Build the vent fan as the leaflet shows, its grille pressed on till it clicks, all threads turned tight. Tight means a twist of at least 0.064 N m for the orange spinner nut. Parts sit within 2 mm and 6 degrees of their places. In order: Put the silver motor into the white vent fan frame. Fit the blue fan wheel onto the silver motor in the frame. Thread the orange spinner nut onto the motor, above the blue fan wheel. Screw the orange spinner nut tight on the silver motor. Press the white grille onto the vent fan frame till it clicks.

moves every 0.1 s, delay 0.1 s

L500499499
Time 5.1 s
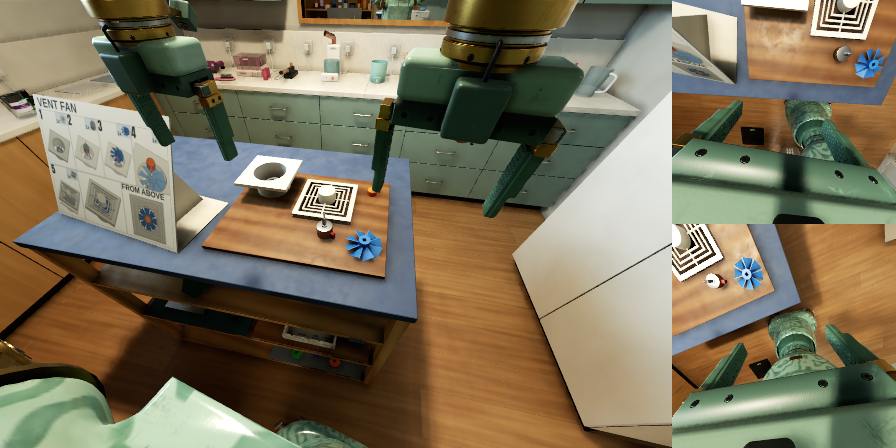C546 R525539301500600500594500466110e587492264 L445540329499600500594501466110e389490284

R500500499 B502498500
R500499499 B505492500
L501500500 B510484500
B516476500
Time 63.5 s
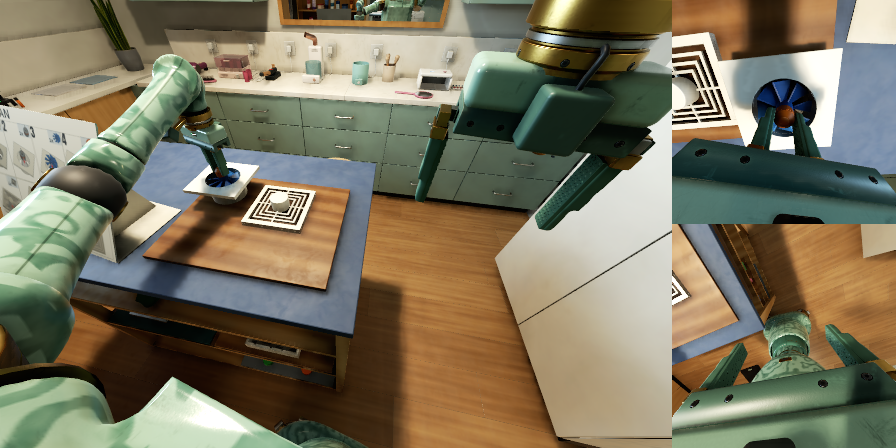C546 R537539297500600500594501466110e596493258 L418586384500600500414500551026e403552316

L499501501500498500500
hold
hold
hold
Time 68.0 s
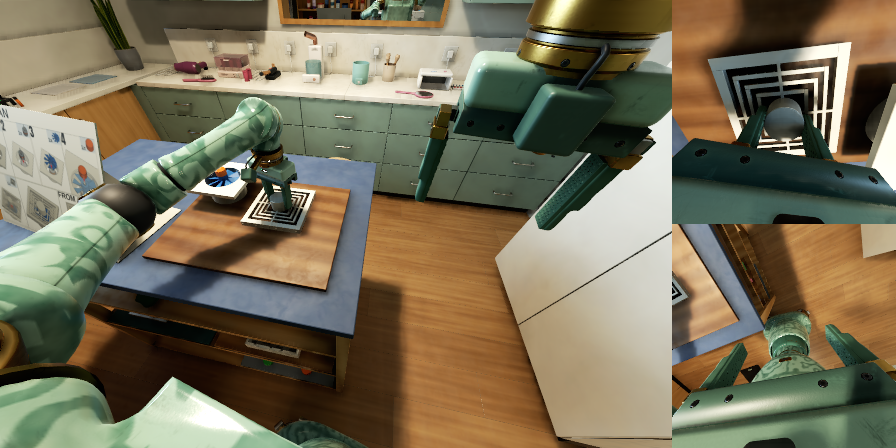C547 R537539297500600500594500466110e597493258 L460599366500600499414500550047e410560316

L500496500500500500490
L500489499500500500490
L500476499
L499461500
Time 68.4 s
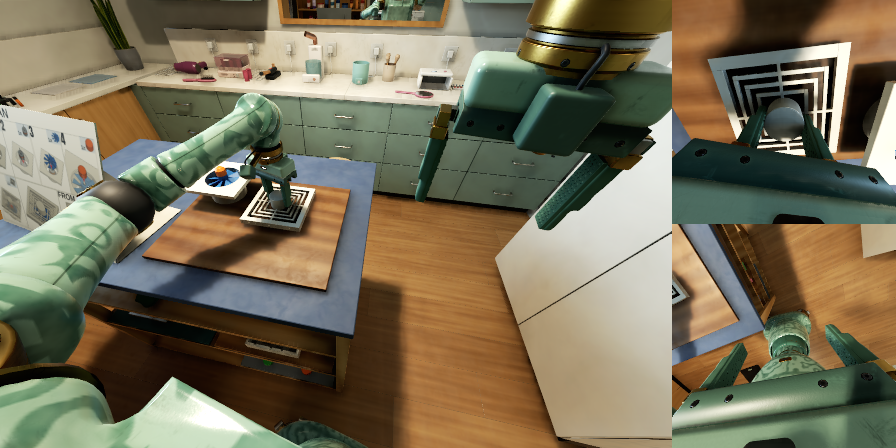C547 R537539297500600500594500466110e597493257 L460596366500600499414500550047e410559317

L492451503
L480449507
L466458513e486468498
L453473519500500499500e485480495
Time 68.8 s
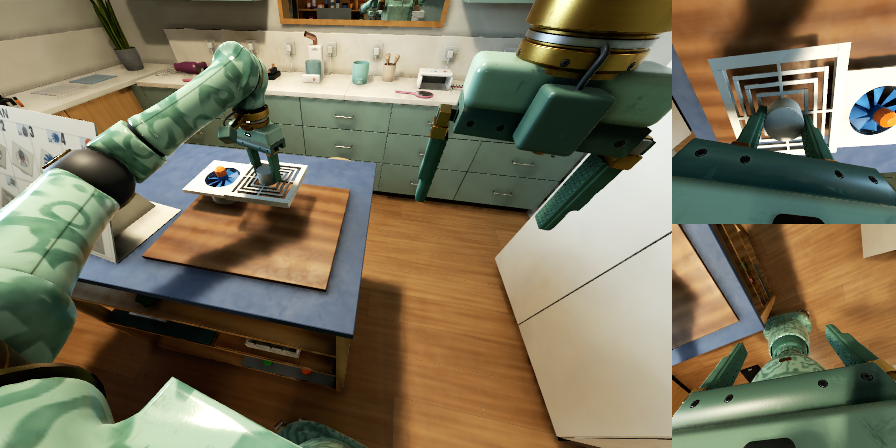C547 R537539297500600500594500466110e597493258 L454577369499600499414500550047e408547319

L445486522e486492493
L443495523501501500500e489495494
L446500522e492495496
L453501519
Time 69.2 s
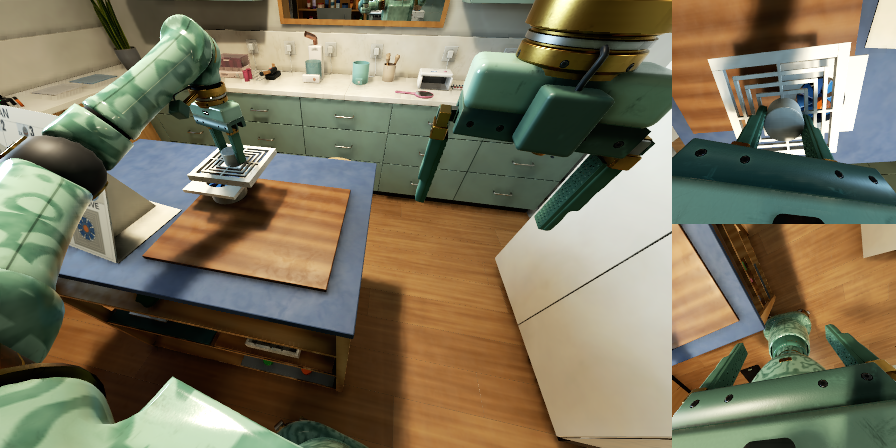C547 R537539297500600500594500466110e597493258 L431572378500600499414501551047e402541316

L466503514
L481505507
L493506502
L498504500
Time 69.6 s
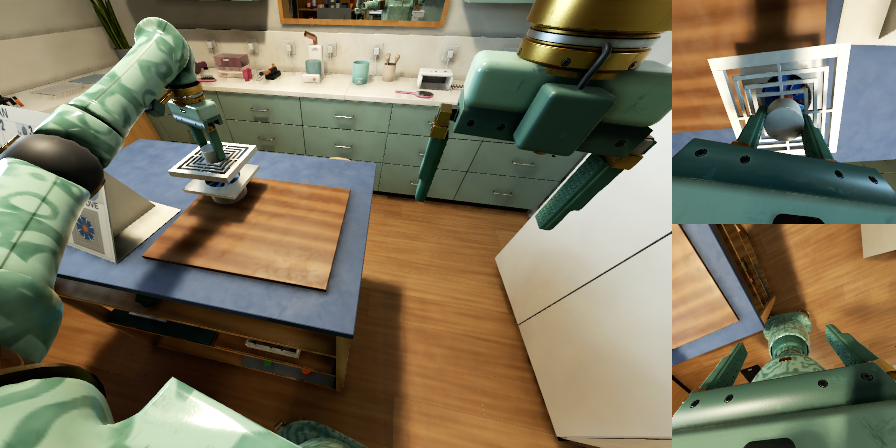C547 R537538297500600500594500466110e597493257 L418573383500600499414501551047e402541316

L500501500
hold
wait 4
L500502499
L500507500
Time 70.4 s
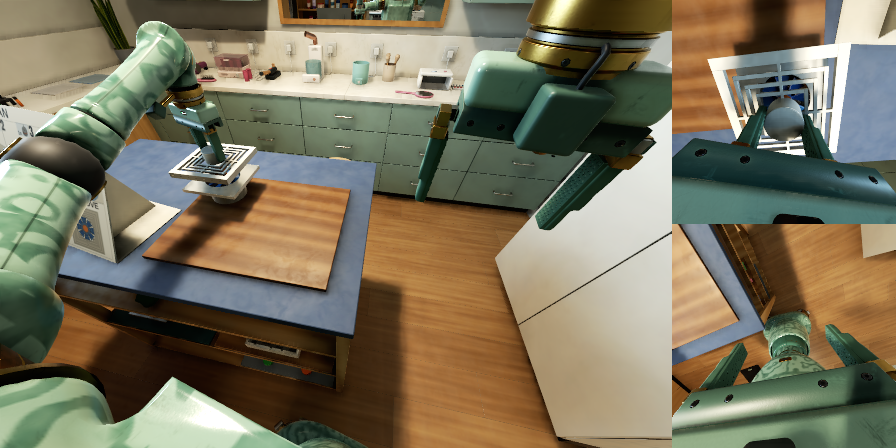C547 R537538297500600500594500466110e597493258 L418574383500600499414500551047e402541316

L500514500
L500520500
L499520499
L499515499
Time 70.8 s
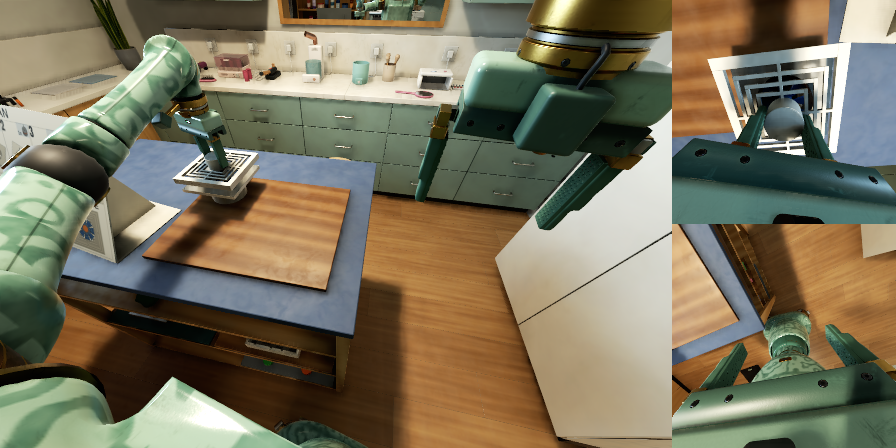C547 R537538297500600500594500466110e597493258 L418580384500600499414500551047e401545316

L500510499
L500508499
L500508499
L500508500
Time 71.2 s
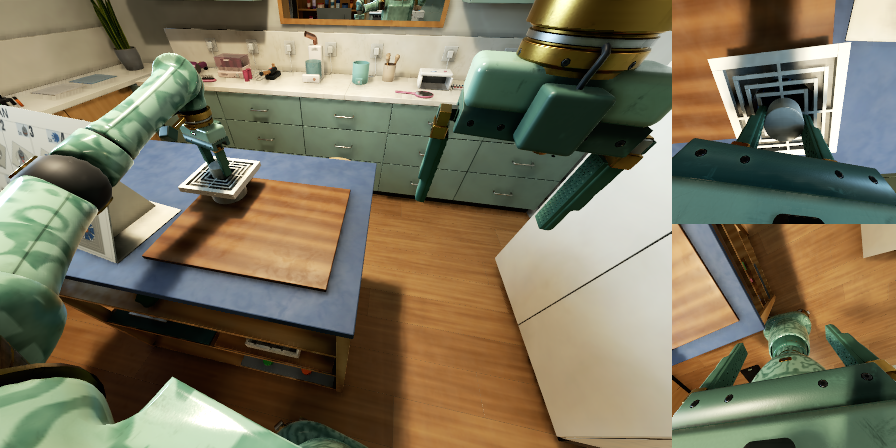C547 R537538297500600500594500466110e597493258 L418586383500600499414500551047e401547315

L500509500500500500500
L500510500
hold
hold
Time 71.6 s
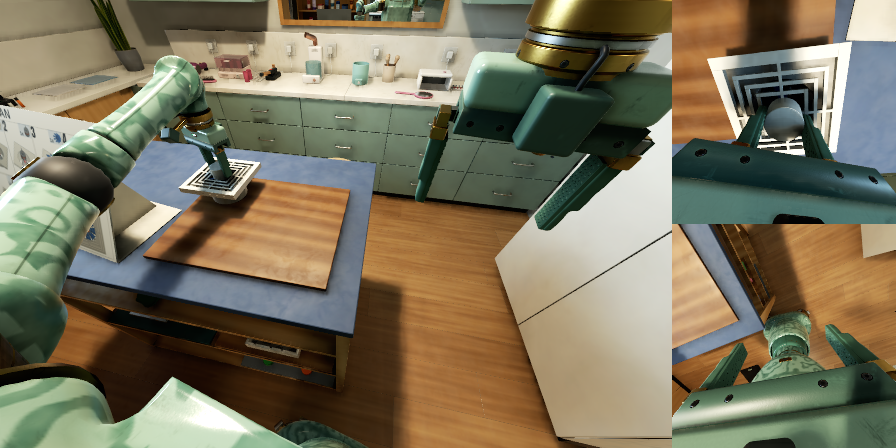C546 R537539297500600500594501466110e597493258 L418586384500600500414500551047e401548316

L500506500
L500503500500500500533
L500502500
L500499500
L500494499
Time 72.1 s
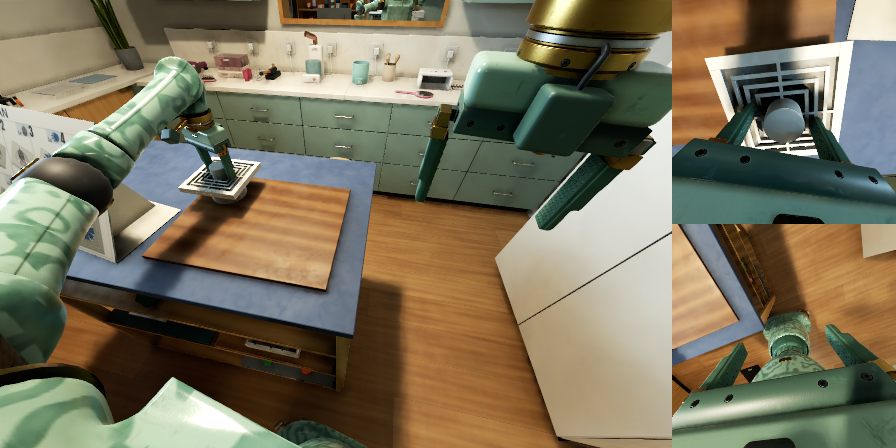C547 R537538297500600500594500466110e597493257 L418587383500600500414500551080e401548315

L500490499
L500477499
L500462497
L503449489
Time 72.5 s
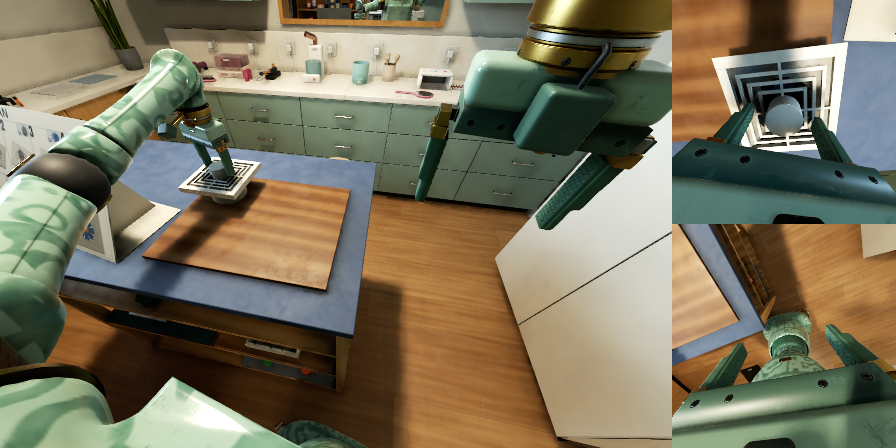C547 R537538297500600500594500466110e597493257 L418582383500600500414500551080e401546315

L507443480e488464494
L510450469e479461486
L512463463499500499500e476467481
L509480469e482480485
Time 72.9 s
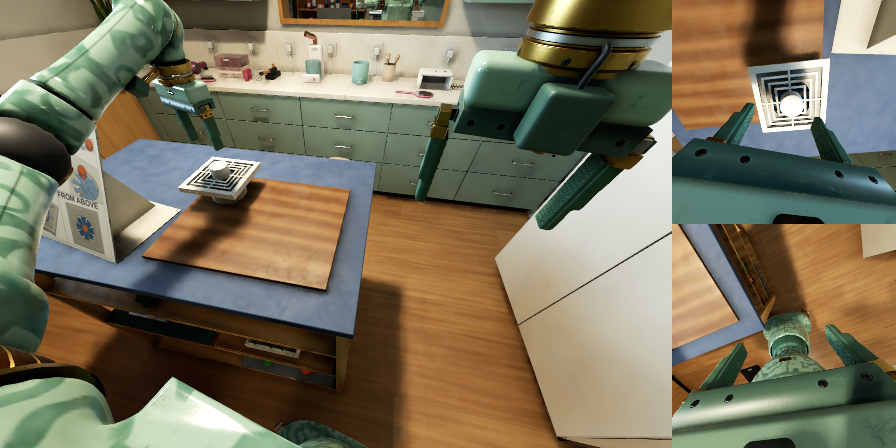C547 R537538297500600500594500466110e597493258 L421560376499600501414499551080e396532312

L506493481e490491491
L503499492
L501500497
L500501499499500500500
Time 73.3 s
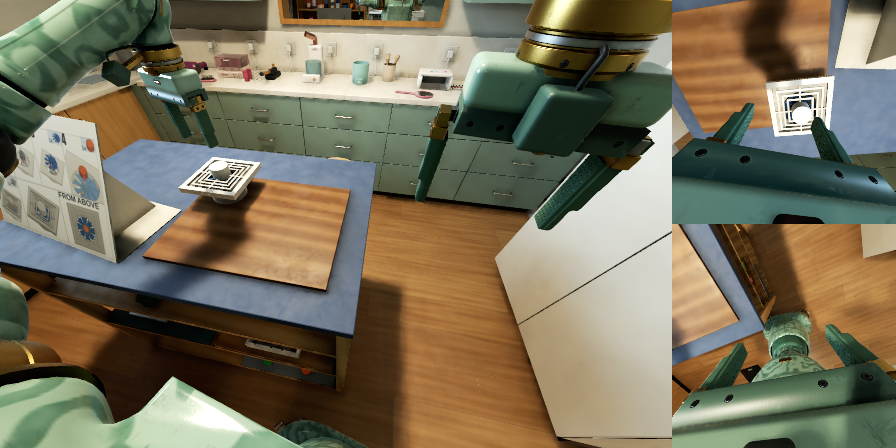C547 R537539297500600500594500466110e597493258 L424555367500600500414500551080e390527308

hold
hold
hold
L500499499
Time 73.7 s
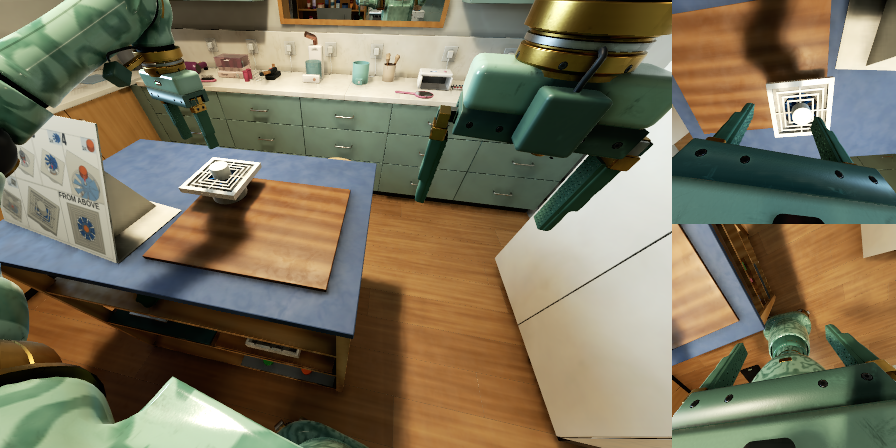C547 R537539297500600500594500466110e597493258 L424556367500600500414500551080e391527308

hold
hold
hold
hold
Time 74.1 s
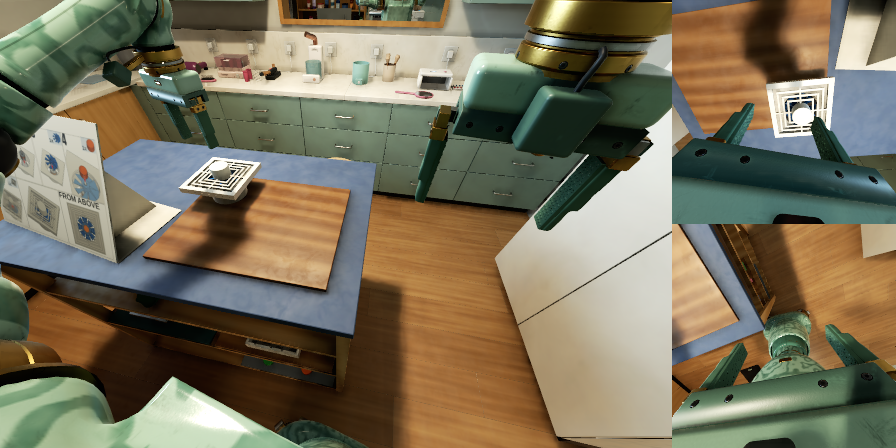C547 R537539297500600500594500466110e597493258 L424556367500600500414500551080e391527308

hold
hold
hold
hold
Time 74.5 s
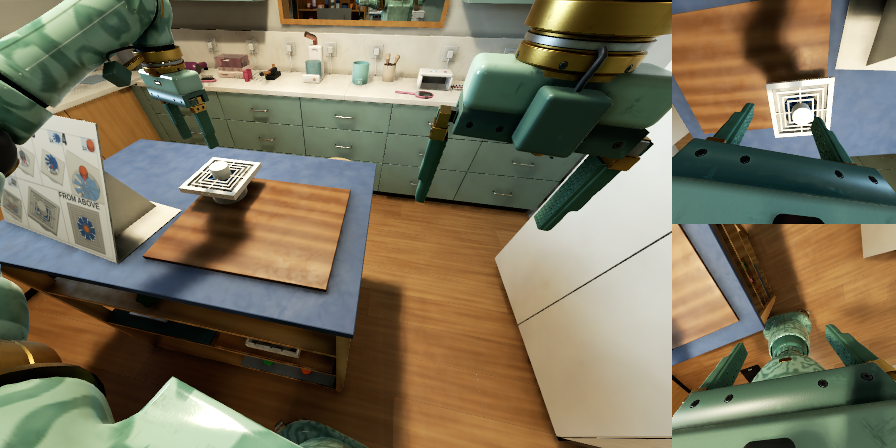C547 R537539297500600500594500466110e597493258 L424556367500600500414500551080e391527308

done
